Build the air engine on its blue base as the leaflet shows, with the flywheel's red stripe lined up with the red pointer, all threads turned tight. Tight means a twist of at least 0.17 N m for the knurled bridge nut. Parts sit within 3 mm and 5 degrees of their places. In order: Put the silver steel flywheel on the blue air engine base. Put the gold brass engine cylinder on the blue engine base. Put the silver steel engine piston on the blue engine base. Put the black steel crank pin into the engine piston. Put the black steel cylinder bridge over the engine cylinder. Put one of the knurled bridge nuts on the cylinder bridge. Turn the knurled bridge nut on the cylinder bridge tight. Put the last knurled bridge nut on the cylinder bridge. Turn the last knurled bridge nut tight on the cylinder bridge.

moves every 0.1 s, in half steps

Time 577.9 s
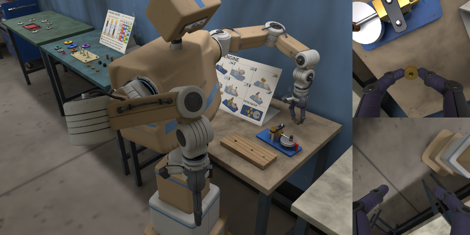C534 R501662383500600500500500600080t500451646i500548647e450584374 L626713547501600500468501595020t500519646i500482646e600622589

L434452471501408502500e501474502
L435462473501410502500e507468492
Re503500501 L438476476499416503500e508472488
L452492482499436503500e506486489
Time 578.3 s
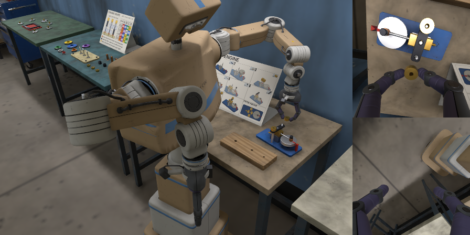C534 R501662383500600500500500600080t500451646i500548647e450584375 L613705541501600500416501555020t500519646i500482646e600616589

L469504490499460503500
L484504494499480503500
hold
L498498501
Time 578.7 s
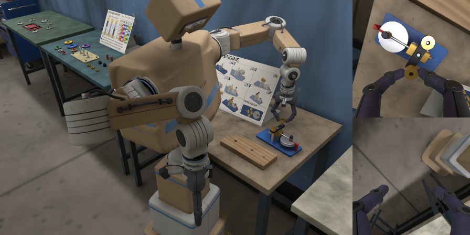C534 R502662383500600500500500600080t500451646i500548647e450584374 L609706539500600500407500538020t500519646i500482646e600616588

L498498501
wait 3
L499498503
hold
hold
